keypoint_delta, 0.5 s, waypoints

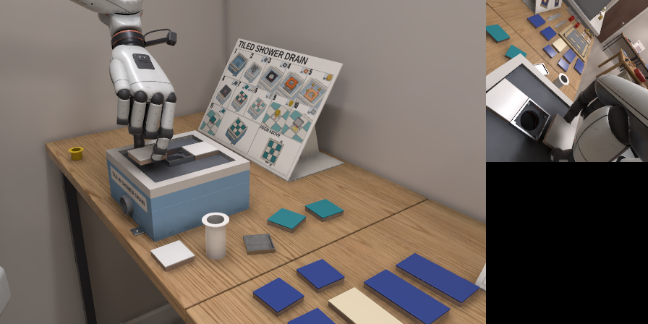R -185 349 845, -14 98 -10, 58 0 -82, 33, tips 20 29 176, 22 103 178, 9 64 89, -15 61 80, -31 59 72. Base. Camera 492, 0 41 91, 100 -1 0

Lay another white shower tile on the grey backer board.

R502508500509500488490500514t502512498i501489498m500499501r500500500l501499500 B500500500
